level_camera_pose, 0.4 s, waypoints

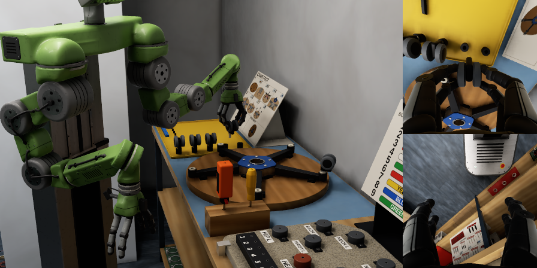R -202 729 1247, 0 100 0, 49 0 87, 126, tips 18 -74 147, 18 74 147, -18 74 147, -18 -74 147. L 128 646 2081, 3 100 -6, 92 0 39, 37, tips 18 25 146, 18 -28 146, -18 -27 146, -18 26 146. Base. Camera 782, 0 32 95, 100 1 0
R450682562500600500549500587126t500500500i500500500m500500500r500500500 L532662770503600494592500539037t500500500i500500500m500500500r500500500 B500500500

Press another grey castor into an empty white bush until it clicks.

L550657763508600497555498583022t501485495i500523493m500523493r500478493
